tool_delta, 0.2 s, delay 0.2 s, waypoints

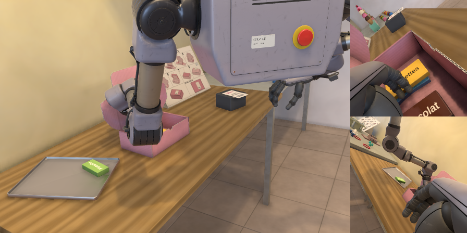R 355 405 1073, -34 94 -1, -94 -34 -4, 34, tips 15 22 125, 23 71 126, 5 71 125, -13 72 122, -33 72 109. L -164 553 1206, 0 100 0, -60 0 -80, 67, tips 15 -6 124, 24 -88 125, 5 -88 125, -11 -40 66, -27 -38 59. Base. Camera 1387, -2 37 93, 100 6 0

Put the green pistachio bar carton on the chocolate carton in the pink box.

R500500500500500500501t500499500i500500500m500500500r500500500l500501501 L507544445500500500501t500500500i500500500m500500500r500500499l500500500 B500500500
